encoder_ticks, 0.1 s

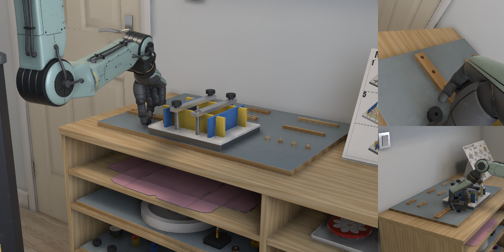R joints -19 -7 108 10 -65 -16, 486 190 42, -1 0 -100, 84 55 0, 22, tips 19 27 149, 20 86 150, 8 52 90, -13 48 79. Torso joints 739. Base. Camera -442 -1012 495, 64 70 -31, 74 -68 0
1837,1971,3273,2161,1303,1869,22,19,27,149,20,86,150,8,52,90,-13,48,79,739,0,0,2048

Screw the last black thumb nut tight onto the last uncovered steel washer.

1838,1970,3262,2163,1318,1865,22,19,27,149,20,86,150,8,52,89,-13,48,79,739,0,0,2048
